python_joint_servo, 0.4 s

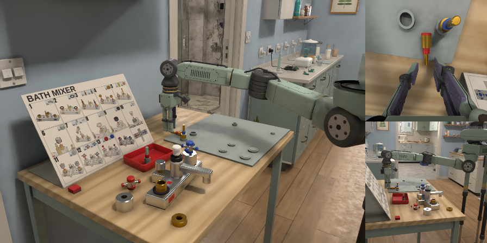R joints 46 95 -87 53 92 -96 12, 860 -222 46, 0 0 -100, 8 100 0, 32. Torso joints 601. Base. Camera 366 866 495, 35 -87 -34, -93 -38 0
arm.servo_j([0.804, 1.662, -1.512, 0.932, 1.608, -1.672, 0.213])
arm.gripper.move(0.032)
torso.move(0.601)
base.move(0.000, 0.000, 0.000)

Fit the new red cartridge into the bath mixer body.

arm.servo_j([0.809, 1.651, -1.544, 0.940, 1.619, -1.638, 0.216])
